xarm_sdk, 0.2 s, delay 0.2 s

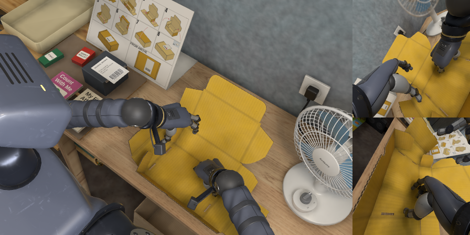R 468 -107 17, 16 -6 -99, 33 94 0, 38, tips 12 12 123, 16 87 124, 6 44 75, -10 40 66, -21 39 60. L 478 15 162, 15 10 -98, -89 46 -9, 79, tips 15 0 125, 23 -93 126, 6 -96 125, -10 -40 66, -21 -39 60. Base. Camera -30 -393 1116, 46 38 -80, 64 -77 1
right.set_servo_cartesian([467.6, -106.6, 16.6, -180.0, 9.6, 160.8])
right.set_gripper_position(333)
right.move_thumb(12.3, 12.5, 123.3)
right.move_index(15.7, 86.5, 124.0)
right.move_middle(6.1, 43.6, 74.7)
right.move_ring(-9.7, 39.8, 66.3)
right.move_little(-20.9, 38.8, 59.9)
left.set_servo_cartesian([478.1, 14.7, 161.7, -174.8, 9.2, -116.4])
left.set_gripper_position(703)
left.move_thumb(15.0, 0.0, 124.6)
left.move_index(23.2, -93.2, 125.8)
left.move_middle(6.0, -95.6, 125.4)
left.move_ring(-9.7, -39.9, 65.9)
left.move_little(-21.3, -38.8, 59.8)
base.move(0.0, 0.0, 0.0)

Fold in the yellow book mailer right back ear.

right.set_servo_cartesian([458.7, -110.7, 37.7, -179.6, 9.3, 160.9])
right.set_gripper_position(398)
right.move_thumb(15.3, 4.9, 123.4)
right.move_index(15.4, 87.8, 124.2)
right.move_middle(6.1, 43.5, 75.0)
right.move_ring(-9.8, 39.9, 65.6)
right.move_little(-20.6, 38.8, 59.9)
left.set_servo_cartesian([467.7, 18.1, 160.6, -180.2, 6.6, -132.1])
left.set_gripper_position(507)
left.move_thumb(15.3, -10.6, 124.5)
left.move_index(23.2, -81.8, 125.4)
left.move_middle(6.0, -80.6, 125.4)
left.move_little(-21.1, -38.8, 59.9)
